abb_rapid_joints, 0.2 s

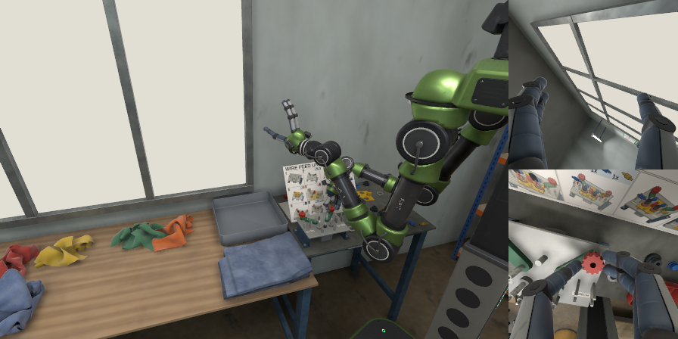R joints -17 11 89 37 -87 109, 514 -23 107, 1 -1 -100, 1 -100 1, 30, tips 0 -25 145, 12 21 146, -12 22 146. L joints 13 0 144 1 -55 0, 561 326 630, 77 16 62, 60 13 -79, 126, tips 0 75 145, 12 -74 147, -12 -74 147. Torso joints 729. Base. Camera -204 973 924, 73 -52 -45, -58 -81 -1
T_ROB_R: MoveAbsJ [-16.7,10.7,89.4,37.3,-87.5,108.5], vmax, fine, tool0;
T_ROB_R: g_MoveTo 30.1;
T_ROB_R: Set_thumb [0.0,-25.4,144.9];
T_ROB_R: Set_index [11.5,21.4,146.0];
T_ROB_R: Set_middle [-11.5,22.1,146.1];
T_ROB_L: MoveAbsJ [12.5,-0.2,143.9,0.6,-55.5,-0.4], vmax, fine, tool0;
T_ROB_L: g_MoveTo 126.1;
T_ROB_L: Set_thumb [0.0,75.2,145.4];
T_ROB_L: Set_index [11.5,-74.0,146.6];
T_ROB_L: Set_middle [-11.5,-74.0,146.6];
Set_torso [729.1];
Set_base [0.0,0.0,0.0];

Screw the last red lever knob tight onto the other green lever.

T_ROB_R: MoveAbsJ [-16.5,16.9,80.9,39.8,-105.9,82.9], vmax, fine, tool0;
T_ROB_R: g_MoveTo 11.3;
T_ROB_R: Set_thumb [0.0,-21.6,145.9];
T_ROB_R: Set_index [11.5,17.5,147.0];
T_ROB_R: Set_middle [-11.5,18.1,147.1];
T_ROB_L: Set_index [11.5,-74.1,146.5];
T_ROB_L: Set_middle [-11.5,-74.1,146.5];
